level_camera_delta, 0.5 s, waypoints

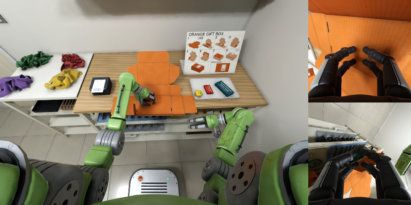R 217 667 298, -82 56 11, -54 -70 -46, 4, tips 18 -10 146, 18 10 147, -18 10 147, -18 -10 147. L -24 674 461, 46 88 6, -88 47 -11, 14, tips 19 14 146, 18 -16 147, -18 -16 147, -18 16 146. Base. Head 0 56. Camera 1576, 0 83 56, 100 0 0

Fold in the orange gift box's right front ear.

R459497528500487503501t500499500i500501501m500500500r500500501 L498510499499500500517t499517505i500500500m500500500r500509502 B500500500
